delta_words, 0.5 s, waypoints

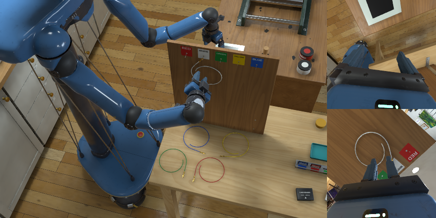R 22 1303 992, 14 32 94, -70 -64 32, 28. L 106 1602 1410, 8 100 0, 68 -6 -73, 94. Camera 1783, -8 83 55, 100 9 0

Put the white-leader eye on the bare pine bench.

R left 4 up 28 away 24 tipaway 4 ccw 4 tipright 3 L right 0
